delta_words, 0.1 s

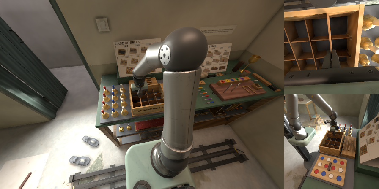R -19 576 458, 0 100 0, -98 0 -19, 2. Camera 703, 0 77 63, 100 0 0

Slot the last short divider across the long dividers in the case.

R down 20 near 1 tipaway 0 close 2
